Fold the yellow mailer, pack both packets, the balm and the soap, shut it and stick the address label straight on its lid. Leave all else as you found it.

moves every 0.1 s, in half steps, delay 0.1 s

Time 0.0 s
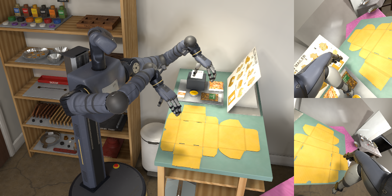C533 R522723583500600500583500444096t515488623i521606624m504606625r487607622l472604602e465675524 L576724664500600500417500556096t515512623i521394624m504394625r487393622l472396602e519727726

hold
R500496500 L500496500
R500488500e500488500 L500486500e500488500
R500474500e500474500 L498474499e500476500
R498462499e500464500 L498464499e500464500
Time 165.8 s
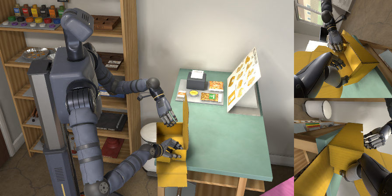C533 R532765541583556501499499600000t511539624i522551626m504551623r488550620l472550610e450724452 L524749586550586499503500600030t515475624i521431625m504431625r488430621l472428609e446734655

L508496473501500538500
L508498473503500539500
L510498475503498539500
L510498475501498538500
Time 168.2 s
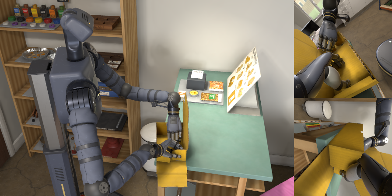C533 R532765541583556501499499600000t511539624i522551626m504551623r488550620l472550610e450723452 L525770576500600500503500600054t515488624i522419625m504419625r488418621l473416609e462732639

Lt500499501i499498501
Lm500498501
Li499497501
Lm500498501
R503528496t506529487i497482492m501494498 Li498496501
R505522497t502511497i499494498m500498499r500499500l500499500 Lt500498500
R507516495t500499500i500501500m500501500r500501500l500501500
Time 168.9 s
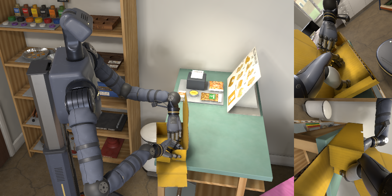C533 R532765541583556501499499600000t511539624i522551626m504551623r488550620l472550610e450723452 L525769576500600500503500600054t515489625i522420625m504419625r488418621l473416609e463732639

R509510495t500498500i500503501m500502500r500502500l499502500 Li498495500m500498501
R510504497t500498499i500504500m500504500r500504500l501502500 L502530502t499498500m500497501
R510500497t500497499i500508501m500505500r500505500l500505500 Li498495500
R508498497t502491500i500513500m500510501r500509500l500515500 L502530502
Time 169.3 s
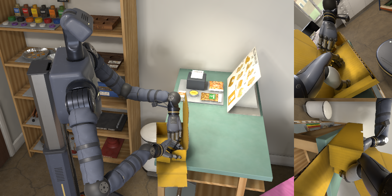C533 R532765541582557501499500600003t511535624i522553626m504553624r488552620l472551610e450723452 L525769576500600500503500600054t515489624i521419625m504419625r488418621l473416609e463732639

Rt504491501i499508499r500510501l500515500 Li498495500
R506502501t504494501i500510499m500507501l500509500 Lm499497501
Rt502500500i500504499m500503501l501504499
Rt501502500r500502500
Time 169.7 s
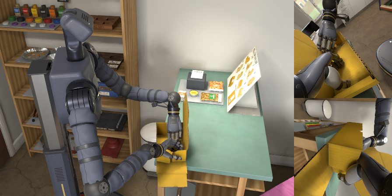C533 R532764541583555501499499600020t514527624i521562626m504563625r488563621l472566610e450723452 L525769576500600500503500600055t516489624i520418625m504419625r488418621l473416609e463732639

Li500495501
Lm499496502
R506504501t500501500
R506506501
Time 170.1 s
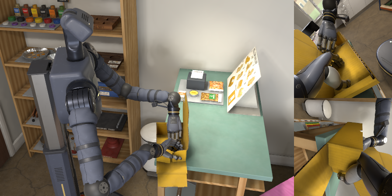C533 R533764541583555502499499600021t515529624i521564626m504564625r488565621l473567609e450723452 L525769576500600500503500600055t516489624i520418626m504419625r488418621l473416609e463732639

Lt498497500i501495500
R506504499
Lm499496501
hold
R502490500 Lt497497500i501496500
R496466499
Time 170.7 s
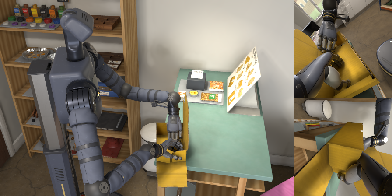C533 R533764541583555502499499600020t515529624i521564626m504564625r488565621l473567609e450723452 L525769576500600500503500600055t516488624i520418625m504418625r488418621l473416609e462732639

R492448499
R490442499
R493450493501500508500
R497462481503500523500e527454469 Lt496497500
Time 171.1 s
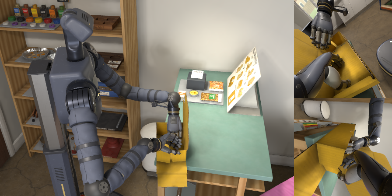C533 R530754541583555502498499600020t515529624i521564626m504564625r488565621l473567609e451720449 L525769576500600500503500600056t516488624i521418625m504418625r488418621l473416609e462732639

R498476471505500533500
R499488465505500537500
R501494464505500537500
R503496466505500537500
